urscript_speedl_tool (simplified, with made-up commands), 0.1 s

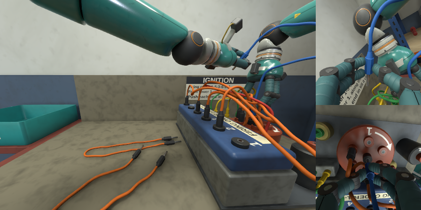R 326 85 346, -20 97 -15, 18 -11 -98, 2, tips 0 -11 144, 12 8 146, -12 10 146. L 276 -69 380, 89 1 46, 37 58 -73, 10, tips 0 14 145, 12 -12 147, -12 -12 147. Base. Head -4 13. Camera 1071, 0 23 97, 100 0 0

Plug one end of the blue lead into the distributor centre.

right: speedl(in_tool([0.005, -0.002, 0.046, 0.00, 0.00, 0.00]), a=5)
right: rq_move(255)
right: set_thumb([0.000, 0.000, 0.000])
right: set_index([0.000, 0.000, 0.000])
right: set_middle([0.000, 0.000, 0.000])
left: speedl(in_tool([0.000, 0.000, 0.000, 0.00, 0.00, 0.00]), a=5)
left: rq_move(255)
left: set_thumb([0.000, 0.000, 0.000])
left: set_index([0.000, 0.000, 0.000])
left: set_middle([0.000, 0.000, 0.000])
set_base([0.000, 0.000, 0.00])
set_head([0.00, 0.00])
